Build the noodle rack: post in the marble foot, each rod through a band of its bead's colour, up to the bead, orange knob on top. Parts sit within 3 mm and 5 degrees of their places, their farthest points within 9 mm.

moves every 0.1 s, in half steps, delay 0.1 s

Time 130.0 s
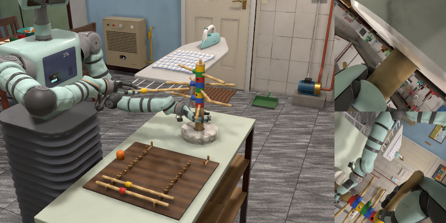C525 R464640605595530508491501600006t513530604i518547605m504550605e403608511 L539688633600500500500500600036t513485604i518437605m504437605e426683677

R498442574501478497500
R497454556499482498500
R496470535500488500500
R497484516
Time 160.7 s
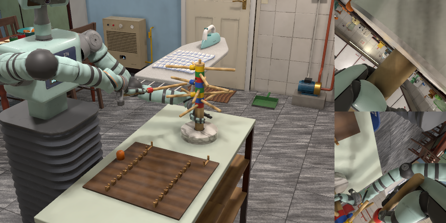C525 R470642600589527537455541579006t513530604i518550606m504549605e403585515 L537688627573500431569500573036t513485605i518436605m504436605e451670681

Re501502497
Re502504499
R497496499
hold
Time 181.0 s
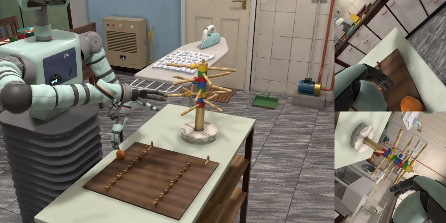C525 R488636556591531474527500596080t512490603i518588605m503590605e387604500 L444692583500600500523499597050t513492605i518429605m504429605e435680668

L501526502498498501500t500498500i500502500e498500515
L501536502t500496500i500503500e507498523
L501538504t500502500i500499500
L499534504t500498500i500503500m500503500
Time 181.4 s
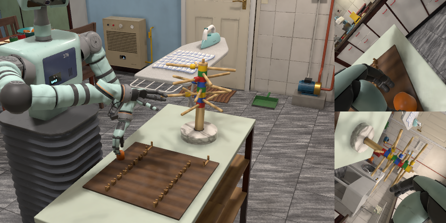C525 R488636556591531474527500596080t512490603i518588605m503590605e387604500 L444699583500600500522500598044t513488605i518432605m504431605e435680671

L499522503t500496500i500505500m500505500
L498510501m500505500
Lt500496500i500505500m500505500
Lt500496500i500505500m500505500
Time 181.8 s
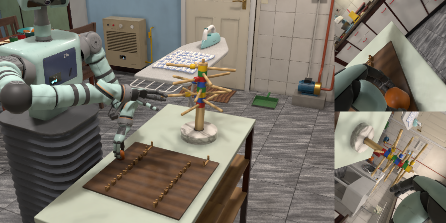C525 R488636556591531474527500596080t512490603i518588605m503590605e387604500 L445704584500600500522500598036t513485605i518437605m504436605e433681673

Lt500496500i500505500m500505500
Lt500496500i500505500m500505500
Lt500501500i500499500m500505500
L499496503t500497500i500502500m500501500
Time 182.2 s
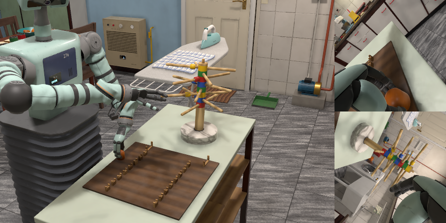C525 R488636556591531474527500596080t512490603i518588605m503590605e387604500 L445704584500600500522500598030t513483605i518441606m504441606e433681673

L499488503t500491498i500505499m500501499
L499476503t501485497i500509498m500502499
L501460502t501489498i500507499
L506442505t501489498i499508498m500504499
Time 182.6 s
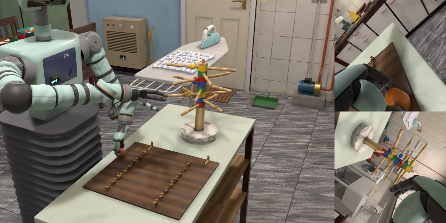C525 R488636556591531474527500596080t512490603i518588605m503590605e387604500 L445700584500600500522500598028t513482605i518441606m504441605e434681672

L518430511500496500500e537482490
L531422518500492500500t501488498i499509498m500505499e544476494
L543416524500492500500t501487497e557466501
L551414530500490500500t501485496i500510497m500505498
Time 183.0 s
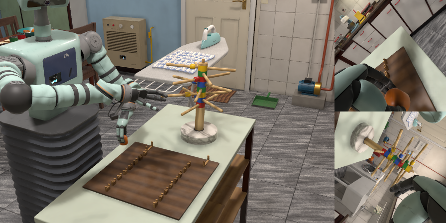C525 R488636556591531474527500596080t512490603i518588605m503590605e387604500 L450685586500600500518500598028t513482605i518441605m504441605e442677671

L556414531500488500500
L556412533502488499500
L556412533500488500500e563440514
L556412533500488500500e555440514
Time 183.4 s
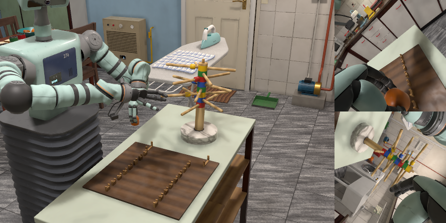C525 R488636556591531474527500596080t512490603i518588605m503590605e387604500 L462666593501600500510500600027t513482604i518442605m503442605e457666674

L556412533500488500500e554434517
L556412533500488500500e550428520
L556414533500488500500e544428520
L556414533500488500500e537428518
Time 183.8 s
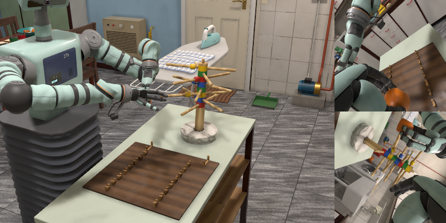C525 R488636556591531474527500596080t512490603i518588605m503590605e387604500 L475647600500600500500500600027t513482604i518442605m503442605e469651678

L556414533502490499500e533428517
L555412533502490499500e530426514
L555412533500488500500e523430514
L557414534500488500500e519432513
